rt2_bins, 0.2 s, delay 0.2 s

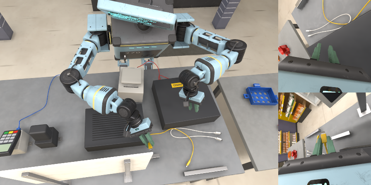R 699 -35 164, 63 46 -63, 1 -81 -58, 16. L 545 222 173, 29 31 -91, -62 -66 -42, 25. Base. Camera 922 -155 1012, -51 11 -85, 12 99 5

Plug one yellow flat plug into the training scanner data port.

0 128 128 128 128 128 128 255 128 128 128 128 128 128 197 129 121 128
